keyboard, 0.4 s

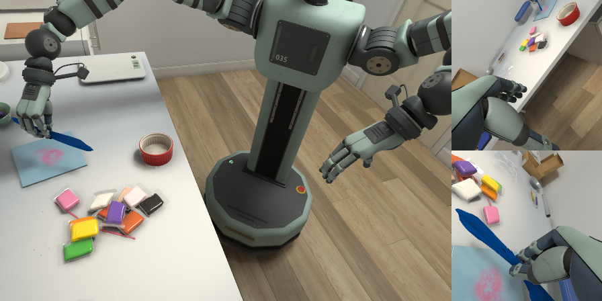R -376 525 540, 0 100 -9, -11 -9 -99, 2, tips 14 28 106, 19 43 106, 4 43 106, -11 40 103. L 289 417 401, 0 100 1, 96 -1 27, 81, tips 13 10 103, 18 -89 104, 3 -90 105, -11 -91 103. Camera 623, 8 70 71, 99 -11 0

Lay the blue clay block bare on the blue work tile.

R> a21 f26 w9 e2 x2
